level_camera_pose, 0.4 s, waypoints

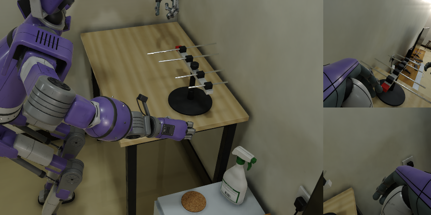R 106 870 951, 26 58 77, 95 0 -32, 38, tips 15 21 125, 21 73 126, 4 73 125, -12 74 122. L 45 749 1492, -27 67 -69, -93 0 36, 33, tips 15 -23 124, 24 -71 125, 6 -71 125, -10 -40 66. Base. Camera 997, 3 65 76, 100 -5 0
R526717488526558577595500468038t500500500i500500500m500500500r500500500 L511687623473567431407500536033t500500500i500500500m500500500r500500500 B500500500

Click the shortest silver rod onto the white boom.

done
